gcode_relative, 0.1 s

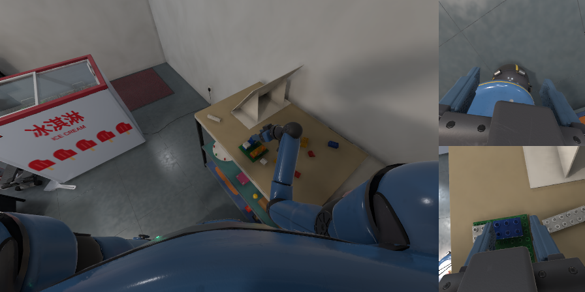R 564 -275 940, 55 32 -77, 51 -86 0, 54. L 121 452 501, 0 0 -100, 98 -18 0, 94. Base. Camera 100 -7 1582, 54 -6 -84, -11 -99 0

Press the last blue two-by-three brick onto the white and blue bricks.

T1 G91 G1 X-2.6 Y-21.2 Z1.4 A-0.7 B1.5 C0.7 S54.3
